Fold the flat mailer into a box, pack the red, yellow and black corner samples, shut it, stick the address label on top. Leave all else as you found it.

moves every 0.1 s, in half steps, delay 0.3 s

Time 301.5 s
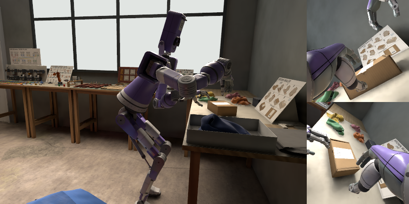C512 R616550572507599512557486581060t515510624i521584625m504584625r488585622e544535507 L595574611579561507439579495060t515491624i524416625m506415625r490460566e514592672

R500500500 B477500500
B461500500
B449500500
B443500501
B442500501
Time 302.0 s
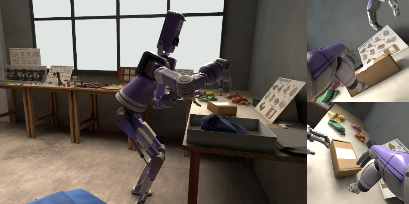C512 R609551573506599512557487581060t515510624i521584625m504584625r488585622e537535509 L588574613579562507439579495060t515491624i524416625m506415626r490460566e506592674

B448500501
B460500500
B476500500
hold
hold
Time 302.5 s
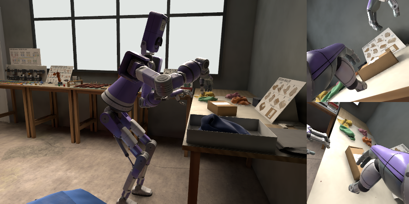C512 R581550580507599512557487581060t515510624i521584625m504584625r488585622e511535515 L560573619579561507439579495060t515491624i524416625m506415626r490460566e479592680

hold
hold
hold
hold
hold
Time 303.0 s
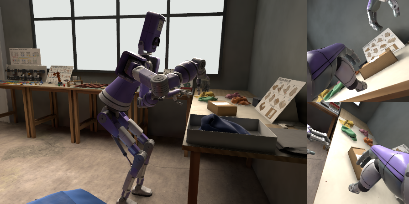C512 R580551580506599512557487581060t515510624i521584625m504584625r488585622e509535516 L559574620579561507439579495060t515491624i524416625m506415626r490460566e478592680

hold
hold
hold
hold
hold
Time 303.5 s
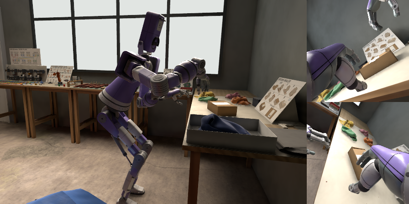C512 R580550580506599512557487581060t515510624i521584625m504584625r488585622e509535516 L559574620579561507439579495060t515491624i524416625m506415626r490460566e478592680

hold
hold
hold
hold
hold
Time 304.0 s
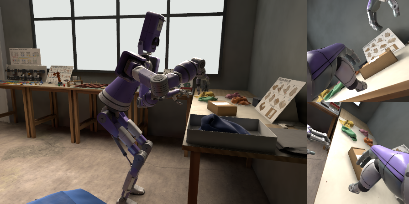C512 R580551580506599512557487581060t515510624i521584625m504584625r488585622e509535516 L559574620579561507439579495060t515491624i524416625m506415626r490460566e478592680

done
